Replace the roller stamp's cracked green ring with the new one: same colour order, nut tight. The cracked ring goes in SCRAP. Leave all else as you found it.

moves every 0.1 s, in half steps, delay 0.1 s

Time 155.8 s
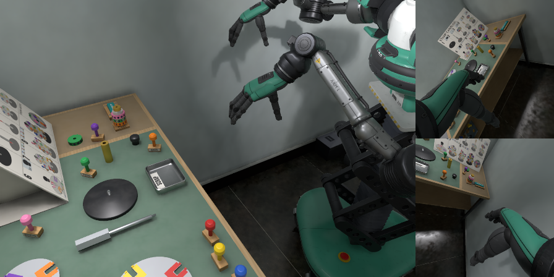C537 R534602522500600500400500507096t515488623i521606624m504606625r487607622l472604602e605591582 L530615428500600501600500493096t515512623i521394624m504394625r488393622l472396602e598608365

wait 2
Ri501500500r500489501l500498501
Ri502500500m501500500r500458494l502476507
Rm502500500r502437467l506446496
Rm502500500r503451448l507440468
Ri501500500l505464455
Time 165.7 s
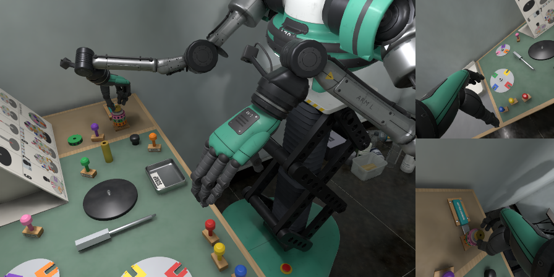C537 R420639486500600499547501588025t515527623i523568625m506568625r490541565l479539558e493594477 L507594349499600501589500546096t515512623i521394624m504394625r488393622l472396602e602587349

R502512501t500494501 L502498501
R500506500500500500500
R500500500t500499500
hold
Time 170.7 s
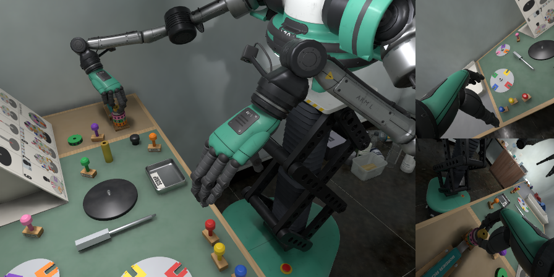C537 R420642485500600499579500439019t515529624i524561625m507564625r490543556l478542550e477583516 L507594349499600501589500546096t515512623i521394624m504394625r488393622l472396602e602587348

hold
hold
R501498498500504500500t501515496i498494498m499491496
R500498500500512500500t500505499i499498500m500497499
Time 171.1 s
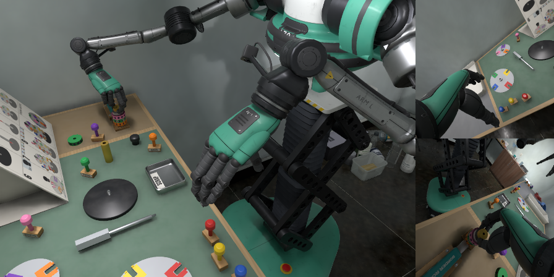C537 R420642485500600500579500438019t515529624i524561625m507564625r490543556l478542550e476583516 L507594349499600501589500546096t515512623i521394624m504394625r488393622l472396602e602587349

R499498502500538500500t500499500i500501500m500501500
R502498501500568500500m500502500
R501498502502596501500t501499500i500502500m500503500
R501498502500612500500t501499500i500502500m500503500
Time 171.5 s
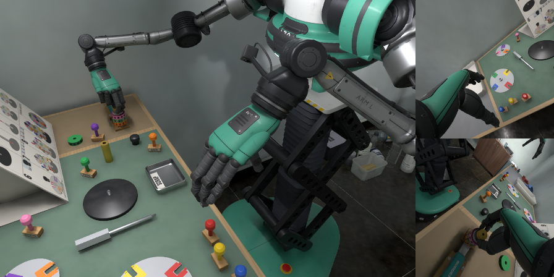C537 R419642485500600500553500415024t514526624i524563625m507565625r490543556l478542550e481589523 L507594349499600501589500546096t515512623i521394624m504394625r488393622l472396602e602587348

R501498502500620500500t501497500i500504500m500504500
R501498502498622499500t501497500
R501498502498622499500t500499500i500504500r500499502l500499501e583544552
R501500502500622500500r500499504l501498505
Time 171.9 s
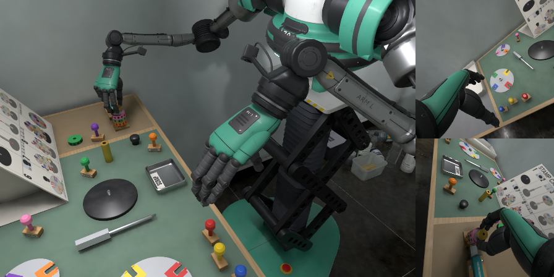C537 R420642485500600501471501404030t515523624i524567625m507570625r490543556l478542550e497601540 L507594349499600501589500546096t515512623i521394624m504394625r488393622l472396602e603587349

R500500500500622500500l500499504e563542499
R498500499500622500500r500499506l500500504
R498502499500624500500i500501500l500499504
R499502502500624500500r500499504l501499504
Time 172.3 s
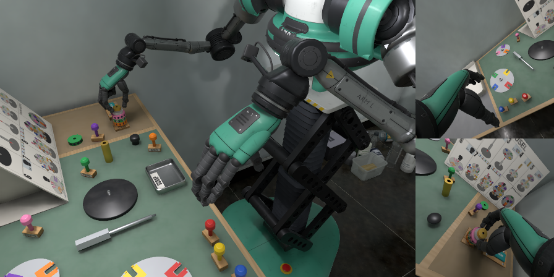C537 R420641485500600500408500460031t515524624i524569625m507570625r490541562l478540556e510609541 L507594349499600501589500546096t515512623i521394624m504394625r488393622l472396602e603587349

R500502500502624499500l501499503
R498500499502624499500r500500502
R499502498502622499500r500500501
R501502498503622497500
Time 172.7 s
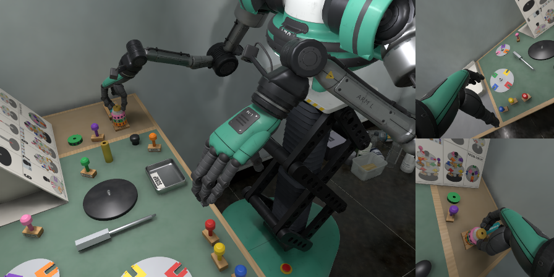C537 R419641486500600499411500545032t515524624i524570625m507570625r490541566l479539559e511616523 L507594349499600501589500546096t515512623i521394624m504394625r488393622l472396602e603587349

R501500498503622497500
R501500496503622497500
R499498498503620497500e442440386
R498498499501618496500e448420373
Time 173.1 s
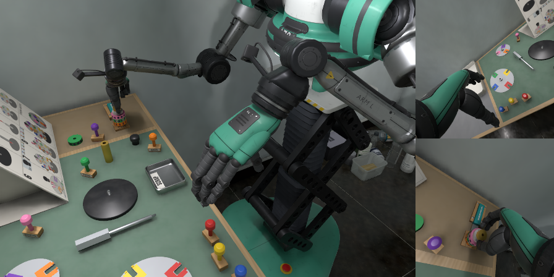C537 R419642486499600499477501597032t515523625i524570625m507570625r490541566l479539559e503612500 L507594349499600501589500546096t515512623i521394624m504394625r488393622l472396602e603587349

R501500496501610496500
R505502489502596494500t501503500
R503498490503560497500
R502498492501524498500t501501500
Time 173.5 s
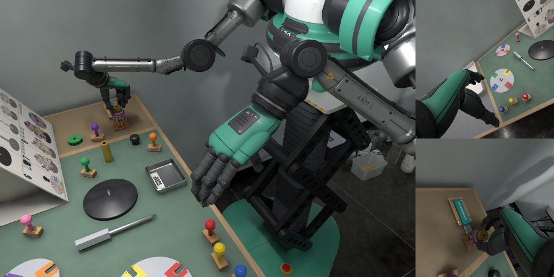C537 R419642486500600499549501587032t515524625i524570625m507570625r490541566l479539559e491594480 L507594349499600501589500546096t515512623i521394624m504394625r488393622l472396602e602587349

hold
R502498501
hold
hold
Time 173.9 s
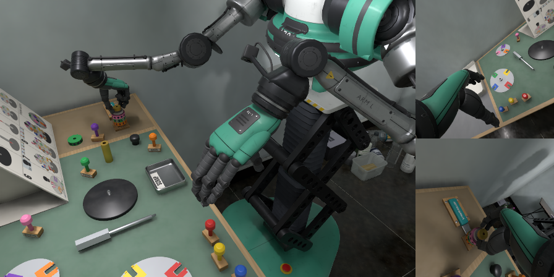C537 R419641486500600500553500585031t515524625i524570625m507570625r490541566l479539559e489590478 L507594349499600501589500546096t515512623i521394624m504394625r488393622l472396602e603587349

R500498500502498501500t500503500i500498500m499498500
Rt500506500i500496500m499495500
R502498499500498500500i500496500m500495500
R502498501500498500500t499500500i500495500m500495500
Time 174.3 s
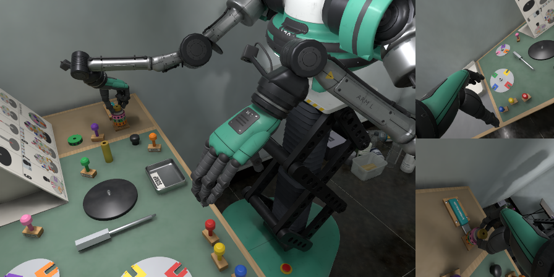C537 R419641486500600500552500585025t515527625i524567625m506567625r490541566l479539559e489590478 L507594349499600501589500546096t515512623i521394624m504394625r488393622l472396602e603587349

R500500500500496500500i500495500m500495500
R500500500500494500500i500495500m500500499
R500500500500490500500t500502500i499500500m500499500
R500502500500484500500t501510498i499498499m500496499
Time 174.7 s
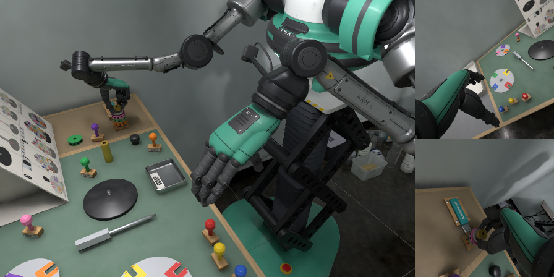C537 R419641486500600500549500587023t515526625i524563626m506564625r490541566l479539559e490591478 L507594349499600501589500546096t515512623i521394624m504394625r488393622l472396602e602587349

R500502500500472500500t501516496i499495498m500493498r500500497l500500497e521530508
R501500502500460500500i499494498l501500497e530548521
R501500504499440502500t501514496i499493498m500494497r500500497e538566542
R499500504499420502500t500515496i499492498r500500497l501501497e547576563
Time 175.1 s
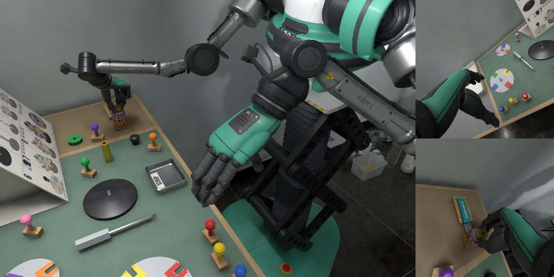C537 R419641486500600500528500596019t516529624i524563625m506562625r490540563l479539557e494597479 L507594349499600501589500546096t515512623i521394624m504394625r488393622l472396602e603587349

R499498502499402502500t501517495m499493498e554576575
R501500502499390502500t501519494i499492497m499493497r500500497l500500498
R499498502499386502500r499500497l500500498e560558591
R499496502501386502500t500518494i499491497l500500498e541540623
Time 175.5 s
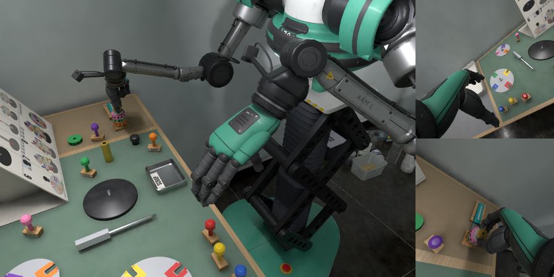C537 R419641485500600500458500591018t516529624i524563625m506561625r491540560l479540554e505612493 L507594349499600501589500546096t515512623i521394624m504394625r488393622l472396602e602587349

R499498502499386502500r500501498l500501498e530524633
R499498502499384502500
R499496502498384501500
R499496502498384501500t499517495i498490497r499501499l500501499
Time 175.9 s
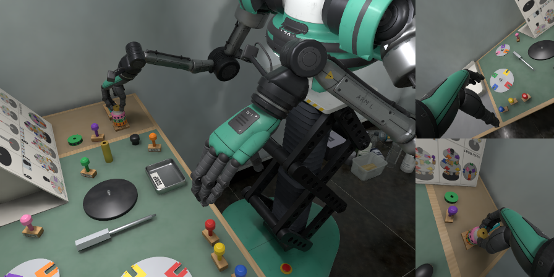C537 R420642485500600501405500531018t516530624i524564625m506561625r490541557l479540552e512618517 L507594349499600501589500546096t515512623i521394624m504394625r488393622l472396602e602587349

R498496499498384501500
R498496499498384501500
R498496501498386501500r500501499
R498496501498386501500
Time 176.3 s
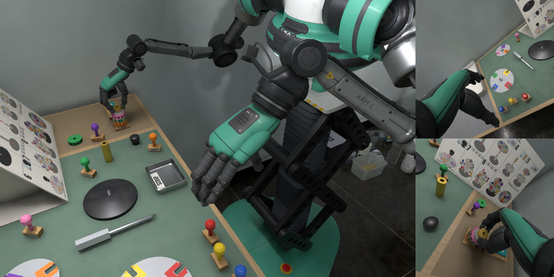C537 R420642485500600501413501451018t515530624i524563625m505562625r490542556l478541551e512613536 L507594349499600501589500546096t515512623i521394624m504394625r488393622l472396602e602587349

R498496499498386501500
R498496499498386501500
R498496499498384499500
R498498499498384499500
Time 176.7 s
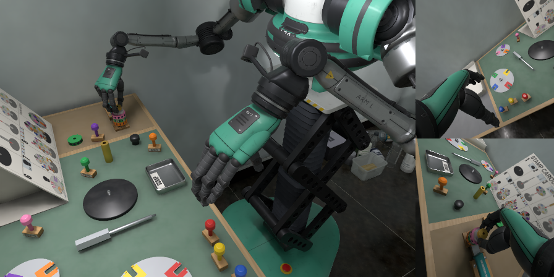C537 R420642485500600501476501403018t515529624i524563625m505561625r490543556l478541551e501603541 L507594349499600501589500546096t515512623i521394624m504394625r488393622l472396602e603587349

R499498498498386501500
R499498498498388501500
R499500498499394502500
R501498498500408500500
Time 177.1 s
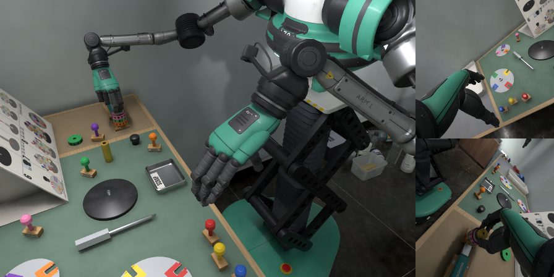C537 R419642486500600499554499416018t515529624i524563625m505561625r490543556l478541551e484591528 L507594349499600501589500546096t515512623i521394624m504394625r488393622l472396602e602587348

R501498498500444500500
R501498498500478500500
hold
hold
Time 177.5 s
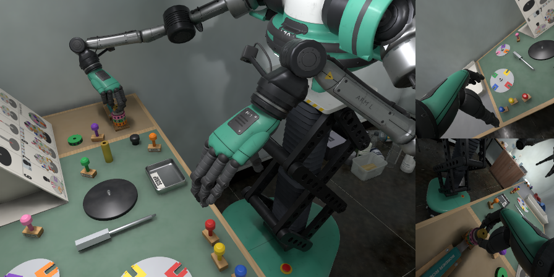C537 R419642486501600499579499439018t515529624i524563625m506561625r490543556l478541551e476582515 L507594349499600501589500546096t515512623i521394624m504394625r488393622l472396602e602587348

hold
R501498498502504501500t500513496i499493498m500495498
R501498498502512501500t500505499i500498499m500498499
R500498500500538500500t500499500i500501500m500501500
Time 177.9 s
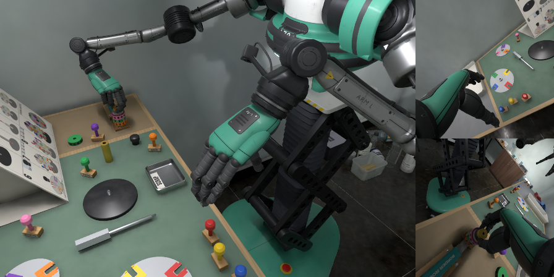C537 R419642486501600500578500437019t515529624i524563625m506561625r490543556l478541551e476582515 L507594349499600501589500546096t515512623i521394624m504394625r488393622l472396602e602587349

R501498502500568500500t500499500i500502500m500501500
R501498502500596500500t500499500i500502500m500502500
R501498502500612500500t501499500i500502500m500502500
R501498502498620499500t501497500i500504500m500506500r500499501l500499501
